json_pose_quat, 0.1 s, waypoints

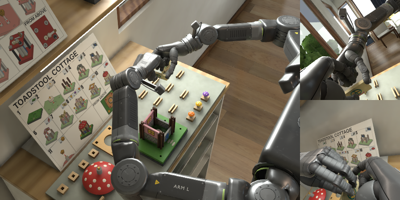R 521 -114 1081, -10 90 -42, 99 10 -2, 41, tips 16 7 125, 15 82 125, 6 45 62, -10 43 56, -22 41 51. L 519 -107 1084, 3 -49 -87, -11 87 -49, 21, tips 15 -28 125, 24 -64 125, 7 -65 125, -10 -40 66, -22 -39 60. Base. Camera 41 686 2014, 35 -55 -76, -84 -54 0
{"right": {"position": [0.521, -0.114, 1.081], "rotation": [0.405, -0.569, -0.623, -0.352], "gripper": 0.041, "thumb": [0.016, 0.007, 0.125], "index": [0.015, 0.082, 0.125], "middle": [0.006, 0.045, 0.062], "ring": [-0.010, 0.043, 0.056], "little": [-0.022, 0.041, 0.051]}, "left": {"position": [0.519, -0.107, 1.084], "rotation": [0.002, -0.056, 0.966, -0.252], "gripper": 0.021, "thumb": [0.015, -0.028, 0.125], "index": [0.024, -0.064, 0.125], "middle": [0.007, -0.065, 0.125], "ring": [-0.010, -0.040, 0.066], "little": [-0.022, -0.039, 0.060]}, "base": [0.000, 0.000, 0.000]}

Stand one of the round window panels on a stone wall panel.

{"right": {"position": [0.521, -0.115, 1.082], "gripper": 0.026, "thumb": [0.016, 0.020, 0.123], "index": [0.016, 0.072, 0.125], "little": [-0.021, 0.040, 0.052]}, "left": {"gripper": 0.014, "thumb": [0.015, -0.035, 0.124], "index": [0.024, -0.060, 0.125], "middle": [0.007, -0.060, 0.125], "little": [-0.021, -0.039, 0.060]}, "base": [-0.001, 0.000, 0.000]}
